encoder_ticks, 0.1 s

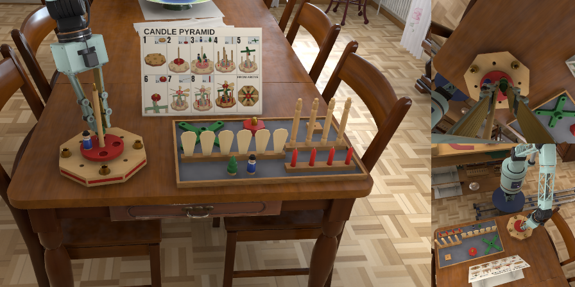R joints 7 39 102 -15 50 143, 736 -152 870, -19 -17 -97, 65 -76 0, 23. Torso joints 34. Base. Camera -358 -345 1544, 82 -11 -57, -11 -99 4
2128,2497,3205,1883,2616,3677,23,34,0,0,2048

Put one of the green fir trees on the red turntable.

2127,2501,3201,1880,2621,3681,13,33,0,0,2048
